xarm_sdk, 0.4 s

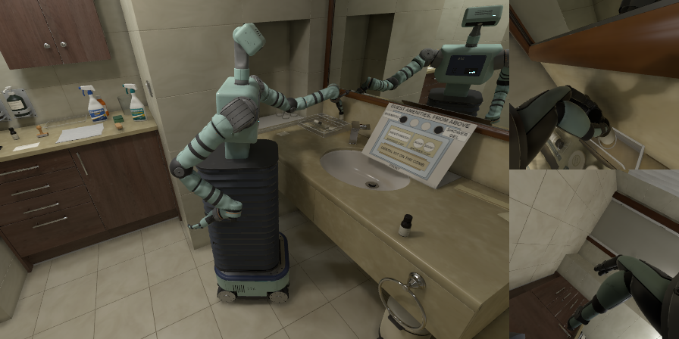R -211 -230 234, -71 62 -34, -60 -78 -18, 81, tips 13 -10 103, 18 89 104, 3 90 105. L 615 590 476, 46 0 -89, 0 -100 0, 16, tips 13 -24 104, 18 -52 105, 3 -52 105. Base. Camera 153 -1141 1028, -8 86 -50, 100 5 -6
right.set_servo_cartesian([-211.0, -229.8, 234.0, -152.1, 67.4, -11.4])
right.set_gripper_position(850)
right.move_thumb(12.7, -10.5, 103.3)
right.move_index(17.8, 89.1, 104.3)
right.move_middle(3.4, 89.7, 105.3)
left.set_servo_cartesian([615.0, 590.1, 476.1, -180.0, -27.1, 0.2])
left.set_gripper_position(166)
left.move_thumb(13.2, -23.7, 104.4)
left.move_index(18.1, -51.6, 105.3)
left.move_middle(3.5, -52.4, 105.3)
base.move(0.0, 0.0, 0.0)

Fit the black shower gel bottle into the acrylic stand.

right.set_servo_cartesian([-210.8, -229.8, 234.1, -152.1, 67.4, -11.3])
right.move_thumb(12.6, -10.3, 103.3)
right.move_index(17.8, 89.0, 104.3)
right.move_middle(3.4, 89.6, 105.3)
left.set_servo_cartesian([615.4, 592.4, 464.5, -179.8, -24.4, 0.1])
left.set_gripper_position(14)
left.move_thumb(14.8, -40.8, 99.3)
left.move_index(17.2, -40.3, 101.4)
left.move_middle(3.6, -45.1, 102.4)
base.move(0.1, 0.1, 0.0)
